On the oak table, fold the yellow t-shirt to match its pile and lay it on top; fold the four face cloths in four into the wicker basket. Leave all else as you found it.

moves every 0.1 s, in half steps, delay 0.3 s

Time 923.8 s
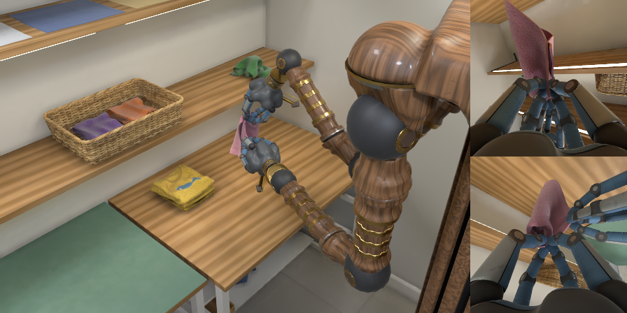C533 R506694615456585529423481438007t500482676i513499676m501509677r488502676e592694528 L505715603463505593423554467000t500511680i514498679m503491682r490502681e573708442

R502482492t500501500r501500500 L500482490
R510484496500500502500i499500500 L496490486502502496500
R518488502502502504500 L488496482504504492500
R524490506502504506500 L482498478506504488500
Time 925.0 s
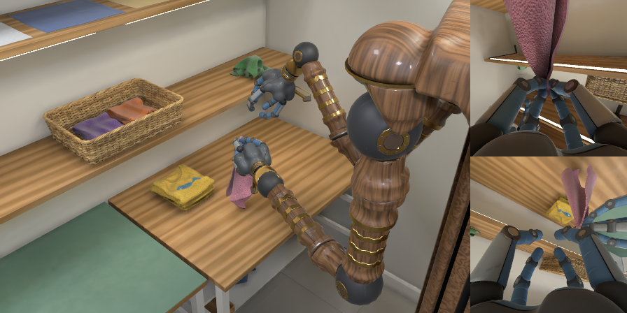C533 R516685616449579533423476441040t500470679i530500679m500530679r470500679e597697528 L497710594470505595431568475000t500511680i514498679m503491682r490502681e566709433

R532502494502502512500 L472496470502506488500
R530506490502502514500 L472496470500504488500
R526510486502504516500 L472494472500504490500
R524516480502504516500 L476492474500504490500
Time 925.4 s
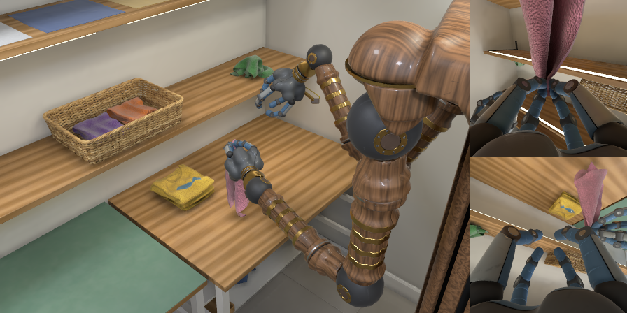C533 R523684617444574536424470442040t500470679i530500679m500530679r470500679e605701527 L491710588474506597437575479000t500511680i514498679m503491682r490502681e566709432

R524520478504502516500 L476492474498504492500
R522526474504502518500 L480490474496504494500
R520530470504502518500 L482484476496504496500
R518532466504500518500 L486482480496504498500
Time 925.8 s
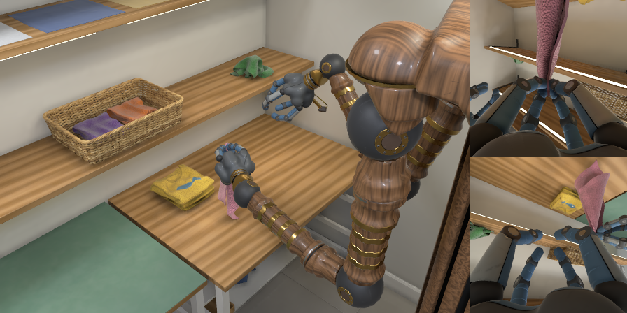C533 R528686615437567538426463444040t500470679i530500679m500530679r470500679e620706523 L485709582478508597443580481000t500511680i514498679m503491682r490502681e566709432

R514534464502500518500 L488480480496504500500
R512536462502502516500 L490478482494504500500
R510536462502502516500 L494476486490502500500
R508536462502502516500 L498474488490500502500
